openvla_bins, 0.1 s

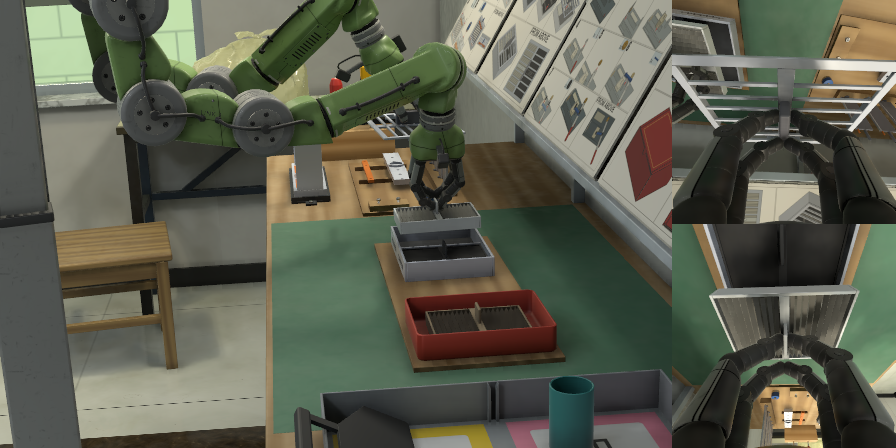R 175 -47 1970, 3 82 57, -100 7 -5, 0, tips 18 -5 146, 18 9 146, -18 5 145, -18 -5 145. L 138 -214 2095, 48 81 33, -17 -28 94, 5, tips 19 11 145, 18 -10 146, -18 -8 146, -18 8 146. Base. Camera 1482, -5 -96 -29

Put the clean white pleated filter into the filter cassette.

128 129 134 128 128 129 1 128 128 128 128 128 128 128 128 128 128 128 128 128 128 128 128 128 128 0 128 128 128 128 128 128 128 128 128 128 128 128 128 128 128
